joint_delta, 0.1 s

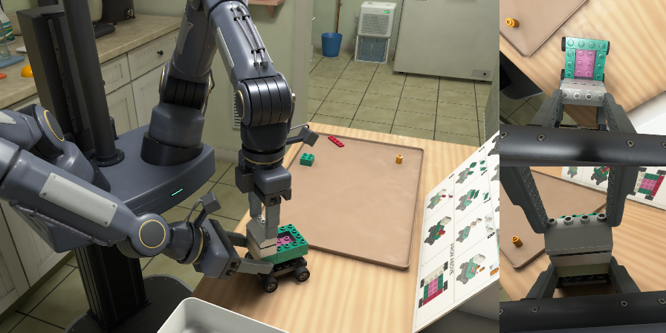R joints 27 52 33 109 64 15 -140, 512 -13 57, 34 80 -49, 92 -39 0, 63. L joints -36 48 -14 75 -8 67 96, 517 -1 131, 0 0 -100, 92 -39 0, 56. Torso joints 522. Base. Camera 936 -464 609, -60 62 -51, 72 69 -1

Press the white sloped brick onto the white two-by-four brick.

R496501496498498498503490 L504505501501501495497490 B500500500
